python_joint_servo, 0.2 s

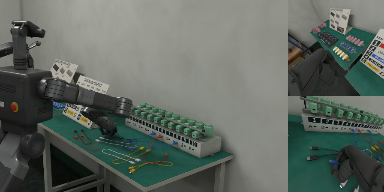R joints 69 40 -98 113 -155 91 -36, 470 -182 6, 28 19 -94, 56 -83 0, 2, tips 18 34 106, 19 57 108, 7 45 63, -10 43 57, -22 42 51. L joints 128 76 -106 105 -104 85 -97, 474 428 320, 15 -26 -95, -65 -75 11, 14, tips 17 -27 107, 17 -67 108, 7 -44 74, -10 -40 66, -21 -39 59. Torso joints 294. Base. Camera -1198 -1433 776, 83 50 -25, 52 -85 1
right.servo_j([1.196, 0.704, -1.715, 1.967, -2.714, 1.596, -0.628])
right.gripper.move(0.002)
right.move_thumb(0.018, 0.034, 0.106)
right.move_index(0.019, 0.057, 0.108)
right.move_middle(0.007, 0.045, 0.063)
right.move_ring(-0.010, 0.043, 0.057)
right.move_little(-0.022, 0.042, 0.051)
left.servo_j([2.237, 1.323, -1.852, 1.834, -1.823, 1.489, -1.700])
left.gripper.move(0.014)
left.move_thumb(0.017, -0.027, 0.107)
left.move_index(0.017, -0.067, 0.108)
left.move_middle(0.007, -0.044, 0.074)
left.move_ring(-0.010, -0.040, 0.066)
left.move_little(-0.021, -0.039, 0.059)
torso.move(0.294)
base.move(0.000, 0.000, 0.000)

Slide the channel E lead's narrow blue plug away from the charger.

right.servo_j([1.177, 0.697, -1.724, 1.980, -2.730, 1.611, -0.606])
right.gripper.move(0.000)
right.move_thumb(0.018, 0.039, 0.103)
right.move_index(0.020, 0.050, 0.104)
right.move_ring(-0.010, 0.043, 0.056)
right.move_little(-0.021, 0.042, 0.051)
left.move_thumb(0.018, -0.026, 0.107)
left.move_ring(-0.010, -0.041, 0.066)
left.move_little(-0.021, -0.039, 0.060)
